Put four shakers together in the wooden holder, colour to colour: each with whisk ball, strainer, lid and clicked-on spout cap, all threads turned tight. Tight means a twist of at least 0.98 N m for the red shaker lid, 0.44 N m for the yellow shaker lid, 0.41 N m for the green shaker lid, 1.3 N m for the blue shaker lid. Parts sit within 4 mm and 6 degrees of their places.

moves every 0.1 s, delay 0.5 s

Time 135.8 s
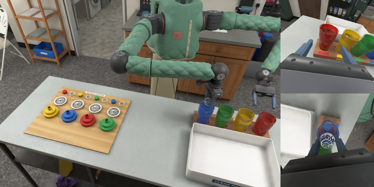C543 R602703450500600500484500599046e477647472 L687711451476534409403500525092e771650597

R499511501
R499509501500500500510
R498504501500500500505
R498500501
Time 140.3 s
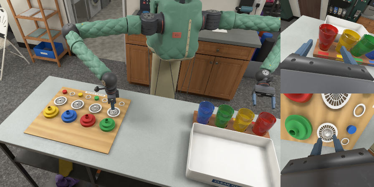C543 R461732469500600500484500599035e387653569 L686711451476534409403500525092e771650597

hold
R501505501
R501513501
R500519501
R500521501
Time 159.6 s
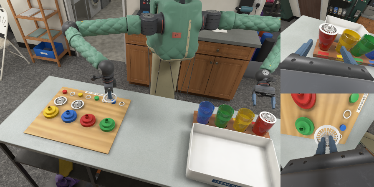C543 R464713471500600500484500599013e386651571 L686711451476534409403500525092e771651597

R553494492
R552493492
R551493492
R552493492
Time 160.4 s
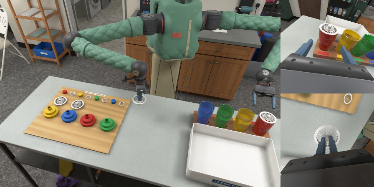C543 R509708463500600500484500599013e403651531 L687711451476534409403500525092e771650597

R551493492
R550493492
R550494492
R550494492
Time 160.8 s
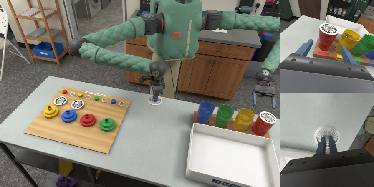C543 R532706459500600500484500599013e417650511 L687711451476534409403500525092e771650597

R550494492e548496467
R550493492
R550493492
R550494492
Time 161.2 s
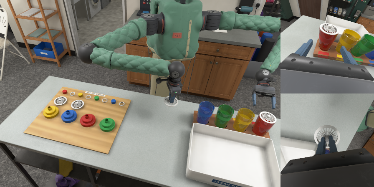C543 R555704454500600501484499599013e435649494 L687711451476534409403500525092e771651597

R550494492
R549493492
R550493492
R551493491e554498483
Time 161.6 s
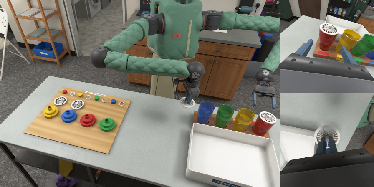C543 R578701450500600500484499599013e455647481 L687711451476534409403500525092e771651597

R550494491e554496486
R550493492 Le499500493
R550493492
R550493492
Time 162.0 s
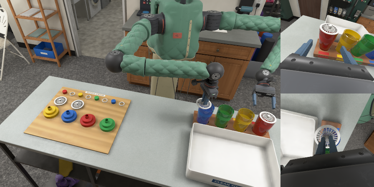C543 R600699446500600501484499599013e476647472 L687711451476534409403500525092e771650597

R549498492
R549498492
R545501493
R537505494
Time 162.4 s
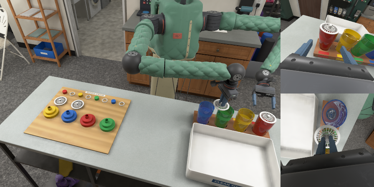C543 R623696442500600501484499599013e499643467 L687711451476534409403500525092e771650597

R527508496
R513509498
R504507499
R500503500
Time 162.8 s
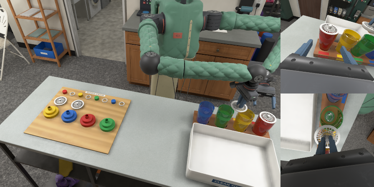C543 R645697438499600501484499599013e521644465 L687712451476534409403500525092e771650597

hold
hold
hold
hold
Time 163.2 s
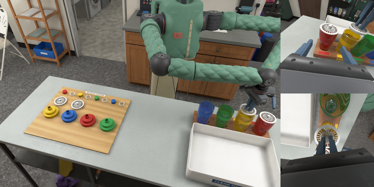C543 R653701436500600500484500599013e529646466 L687711451476534409403500525092e771650597

hold
R496498501
hold
hold
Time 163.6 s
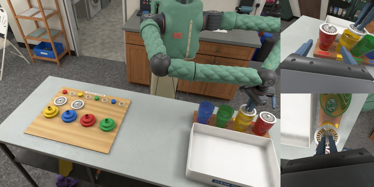C543 R654701436500600500484500599013e530646466 L687711451476534409403500525092e771650597

hold
hold
hold
hold
hold
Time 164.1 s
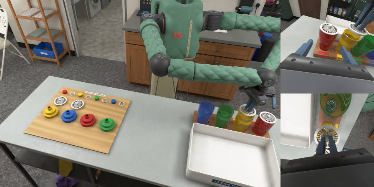C543 R653701436500600500484500599013e529646466 L687711451476534409403500525092e771650597

R501504502
R503510502
R502512502
R500510501
R499509501
R499506501
R499503501
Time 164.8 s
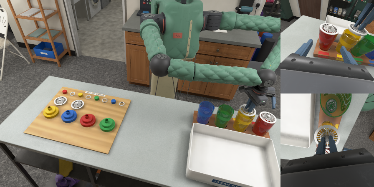C543 R654703436500600500484500599013e530647466 L687711451476534409403500525092e771650597

hold
hold
hold
R499499501500500500517
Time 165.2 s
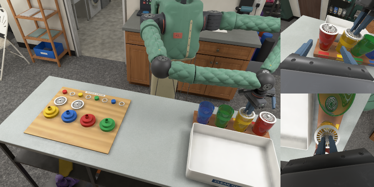C543 R654708436500600500484500599013e530650466 L687711451476534409403500525092e771650597

hold
hold
hold
R497493502
R496483502
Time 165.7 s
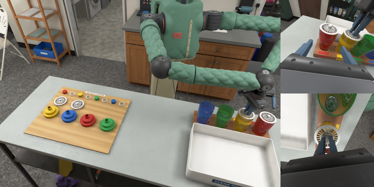C543 R654708436500600500484500599013e530650466 L687711451476534409403500525092e771650597

R488475503
R476472505
R463478507500499500505
R453487510
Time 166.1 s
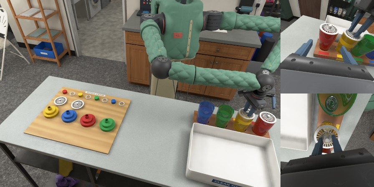C543 R654708436500600500484500599030e530649466 L687712451476534409403500525092e771650597

R447495510500498500500
R447501510
R448505511501499500500
R448506511501498500500
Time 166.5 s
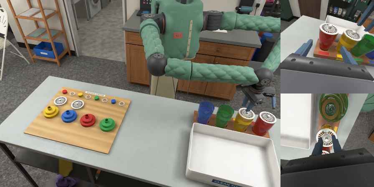C543 R645698438500600500483500599030e520644465 L687711451476534409403500525092e771650597

R449506511
R446506511500498501500
R448506511
R447506510500498500500e457506514
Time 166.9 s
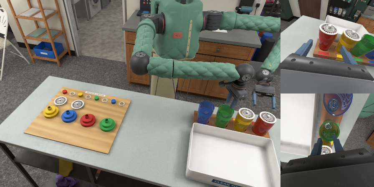C543 R622698443500600500481500598035e497645467 L687711451476534409403500525092e771650597

R447506510e455505517
R447505511501498500500e458504518
R447506511
R447505511500498500500
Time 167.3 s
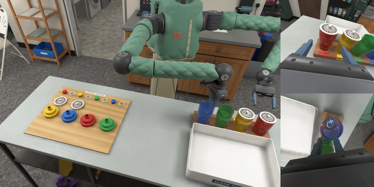C543 R600701447500600499478501598035e476648472 L687711451476534409403500525092e771650597

R448507511
R447506511500499500500
R447506511500498501500
R447506510e462502530
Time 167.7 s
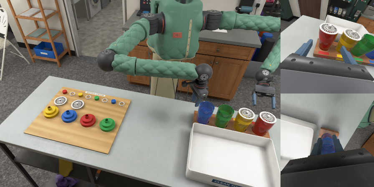C543 R577704451500600500476500597035e454649482 L687711451476534409403500525092e771649597

R448505510501498500500e463501532
R449505510e464503534
R448506510500499500500e466504536
R447506511500498500500e467502538
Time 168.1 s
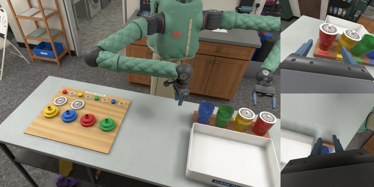C543 R554708456500600499473501596035e434651495 L687711451476534409403500525092e771650597

R448506511500498500500
R447506511
R449506510500499501500
R449506510500498501500
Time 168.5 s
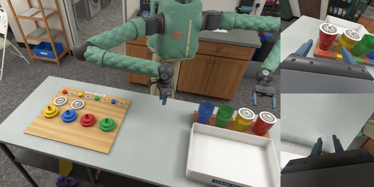C543 R532711460500600500471500596035e416652512 L687711451476534409403500525092e771650597

R449505510500498500500
R448505511500498500500
R448505511
R448506511500498500500
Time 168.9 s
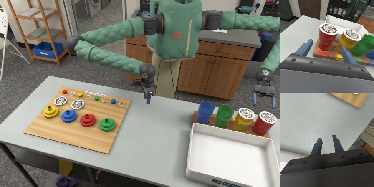C543 R509714465500600500469500595035e402653532 L687711451476534409403500525092e771650597

R448506511
R448506511500498501500
R450506510
R449506510500499500500
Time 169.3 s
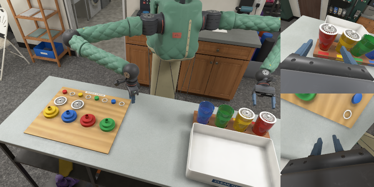C543 R486717469500600500466500594035e392653553 L687711451476534409403500525092e771650597

R450505511500498500500
R450505511e495500531 Le500500495
R449505511500498501500e496501529
R449505511e497500527
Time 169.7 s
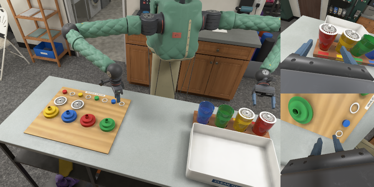C543 R463720474500600500463500593035e386652573 L686711451476534409403500525092e771650597

R450505510500499500500e497499524
R448505510500498500500e499499523
R451505511e500498520
R451507511500499501500e499500518
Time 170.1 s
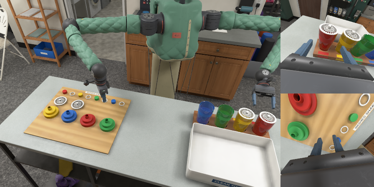C543 R441723478500600500461500592035e384651590 L686711451476534409403500525092e771650597

R454507510500498501500
R460507509
R471507506
R482506504
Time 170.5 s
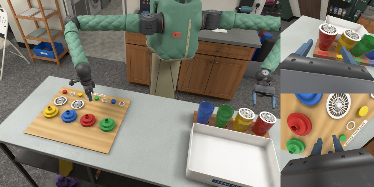C543 R418726482501600500459500591035e383650602 L686711451476534409403500525092e771650596

R492504503
R497501502
hold
hold
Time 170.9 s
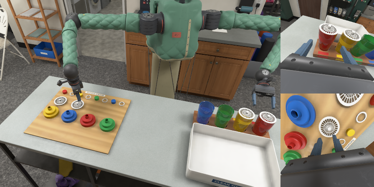C543 R401730486500600500457500590035e383649608 L686711451476534409403500525092e771650596

hold
hold
hold
R503498501
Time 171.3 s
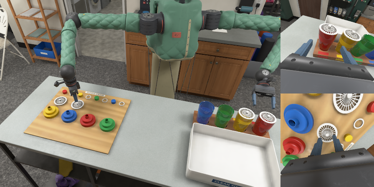C543 R398732486500600500457500590035e383649609 L686711451476534409403500525092e771650596

hold
hold
R501498501
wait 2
R501504501
R500511501
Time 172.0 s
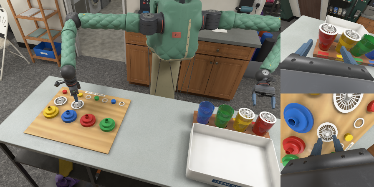C543 R399732486500600500457500590035e383649609 L686711451476534409403500525092e771650596

R500517501
R501519501e499505491
R501517501e500503491
R501512501e499502492
R501505502e500501494
hold
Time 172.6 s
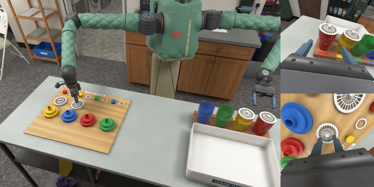C543 R399737486500600500457500590035e383649607 L686711451476534409403500525092e771650596

hold
R501498501500500500475
hold
hold
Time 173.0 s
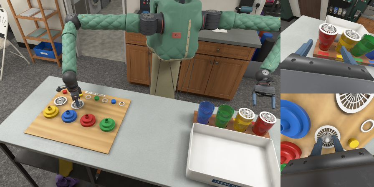C543 R399743486500600500457500590035e383650606 L686711451476534409403500525092e771650596

R501498501499500500495
R501497501
R501490501500500500500
R501479501
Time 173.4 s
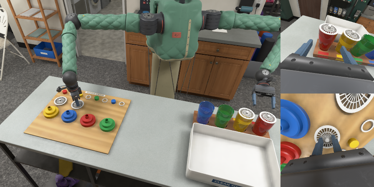C543 R399743486500600500457500590013e383650606 L686711451476534409403500525092e771650596

R505466500
R512455499
R523454497e500502495
R534459495e499506489
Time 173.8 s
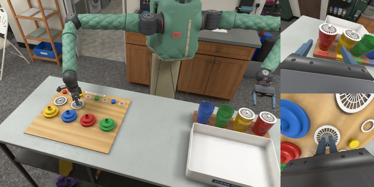C543 R399742486500600500457500590012e383650606 L686711451476534409403500525092e771650596

R543467493500499500500
R548475492500498500500
R550484492500498500500
R552487492500498499500
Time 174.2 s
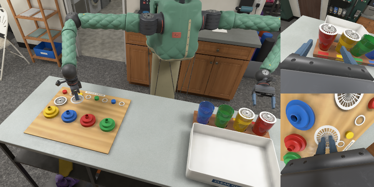C543 R404725485500600500457500590012e383649608 L686711451476534409403500525092e771650596

R553490492500498499500
R553493492500498500500
R554493491500498500500
R554493491500498500500
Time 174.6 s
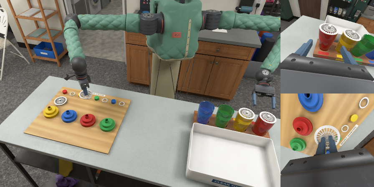C543 R424714481499600500455500589012e383650601 L686711451476534409403500525092e771650596

R552493492500498500500
R554493492500498499500
R554494492500498499500
R552493491500498500500
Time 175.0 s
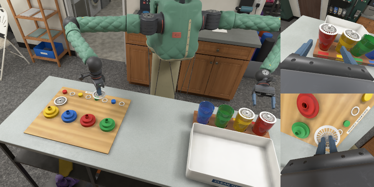C543 R447711477500600500452500588012e384650586 L686711451476534409403500525092e771650596

R553493491500498500500
R553493492500498500500
R554493492500498500500
R553493492500498499500
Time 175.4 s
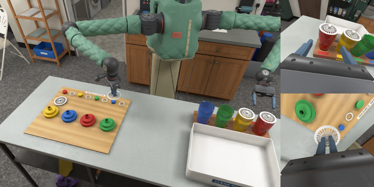C543 R470709473500600500450500587012e387651568 L686711451476534409403500525092e771650596

R553494491499498499500e526492447
R553493491499498500500e530490446
R553492491500498500500e533494446
R552494492500498499500e535500450
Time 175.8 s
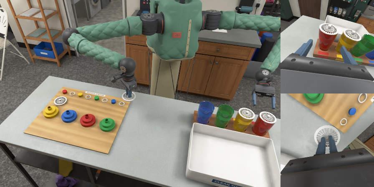C543 R493707468499600500447499585012e394653546 L687711451476534409403500525092e771650597

R552493492500498500500e536500452
R553494492500498500500e540499452
R551494492500498500500e542498455
R552493492499498499500e545498457
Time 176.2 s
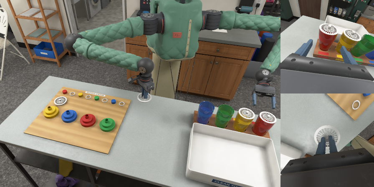C543 R517705463500600500445500583012e406651525 L687712451476534409403500525092e771650597

R551493491499498499500
R551494491500498499500
R551494492500498500500
R551493492499498500500
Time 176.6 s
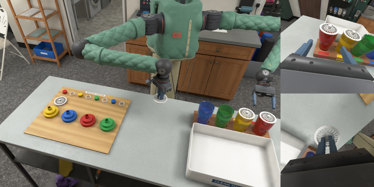C543 R540702459499600501442499582012e423650505 L687711451476534409403500525092e771650597

R550493491499498499500e551498470
R550494492500498499500e550496473
R551493492500498499500
R551494491500498500500
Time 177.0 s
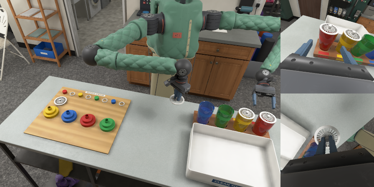C543 R564700455499600500440499580012e442649489 L687711451476534409403500525092e771650597

R552494491499498500500
R551495491499498499500
R551496492500498499500
R550499492500498500500
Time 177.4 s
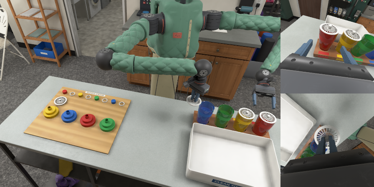C543 R586698450500600500437500578012e463647477 L687711451476534409403500525092e771650597

R545502493499498500500e550502490
R537506494e543502493
R524509496
R512510498
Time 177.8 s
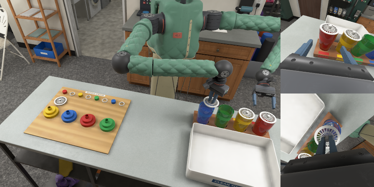C543 R610696446500600501435499576012e485646469 L687712451476534409403500525092e771650597

R503507500
hold
hold
hold
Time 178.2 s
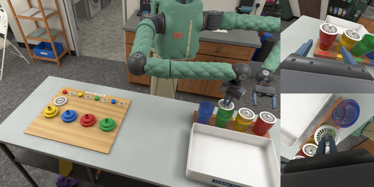C543 R627699443499600500434499575012e502646466 L687712451476534409403500525092e771650597

hold
hold
hold
R496498501
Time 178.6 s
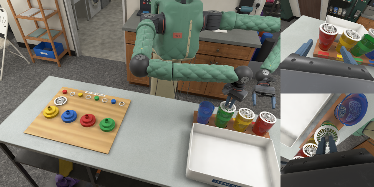C543 R628701443500600500434500575012e503648466 L687711451476534409403500525092e771650597

hold
hold
hold
hold
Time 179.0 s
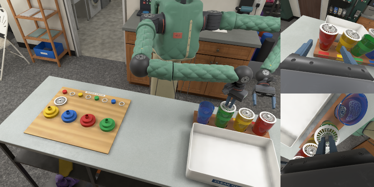C543 R628701443500600500434500575012e503648466 L687711451476534409403500525092e771650597

R499499501
hold
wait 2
R500504503
R502510504
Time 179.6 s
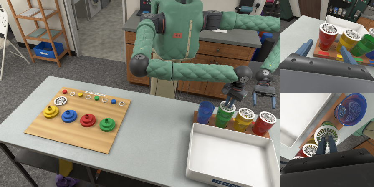C543 R627701443500600500434500575012e502648466 L687711451476534409403500525092e771650597

R501511503
R500510502
R499509502
R499507501
R498503501
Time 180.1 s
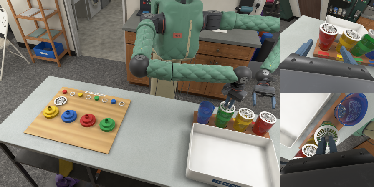C543 R628704443499600500434500575012e503649466 L687711451476534409403500525092e771650597

hold
hold
hold
R499499501500500500517
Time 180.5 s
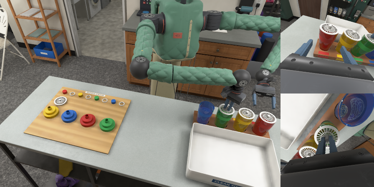C543 R628708443500600500434500575012e503651466 L687711451476534409403500525092e771650597

hold
hold
hold
hold
hold
